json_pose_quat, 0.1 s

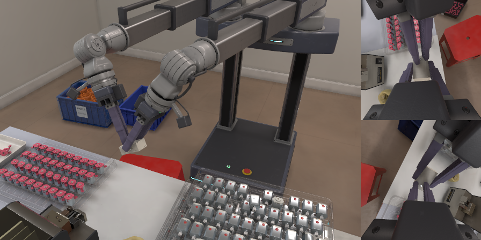R 897 -159 886, 23 47 -85, 86 32 41, 12. L 901 -137 882, 18 -46 -87, -97 6 -23, 35. Camera 1411 232 1359, -76 -35 -55, -41 91 -1
{"right": {"position": [0.897, -0.159, 0.886], "rotation": [0.033, -0.516, -0.812, -0.271], "gripper": 0.012}, "left": {"position": [0.901, -0.137, 0.882], "rotation": [0.091, 0.644, -0.721, 0.240], "gripper": 0.035}}

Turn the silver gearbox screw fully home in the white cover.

{"right": {"position": [0.897, -0.159, 0.885], "rotation": [-0.038, -0.293, -0.916, -0.270], "gripper": 0.000}, "left": {"gripper": 0.000}}
